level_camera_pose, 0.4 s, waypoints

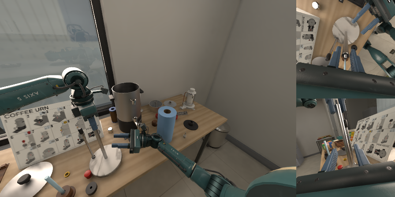R -163 428 319, -98 -17 -12, -12 0 99, 44. L -235 313 309, 0 100 1, 64 1 -77, 25. Base. Camera 589, 0 50 86, 100 0 0
R459607330402483488488500599044 L441578327500600501564501423025 B500500500

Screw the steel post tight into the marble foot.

L441578327499600501600501494025
